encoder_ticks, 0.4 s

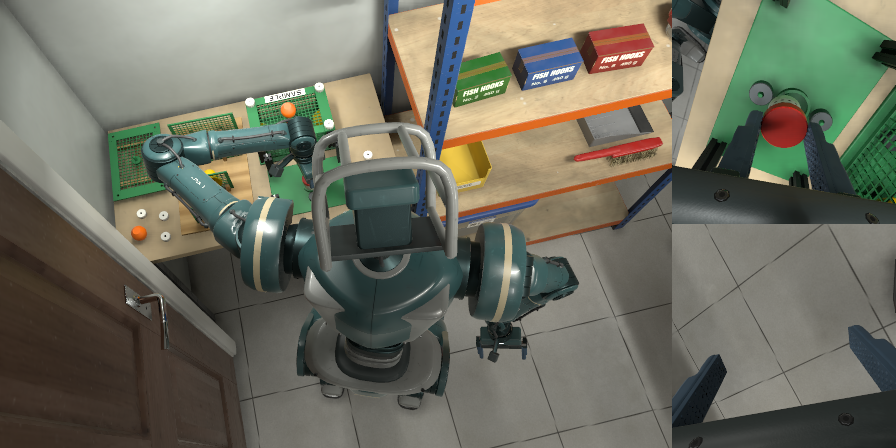R joints 22 34 -124 56 -131 32 -110, 56 -375 435, -29 -25 -92, -7 97 -24, 110. L joints 80 58 -97 126 77 -81 12, 352 215 876, 0 0 -100, 83 56 0, 39. Torso joints 396. Base. Camera -315 -25 2205, 38 11 -92, 15 -99 -5
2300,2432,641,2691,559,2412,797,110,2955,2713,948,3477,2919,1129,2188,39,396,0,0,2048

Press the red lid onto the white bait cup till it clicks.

2300,2432,641,2691,559,2412,798,110,2955,2713,948,3477,2918,1129,2188,24,396,1,-17,2073
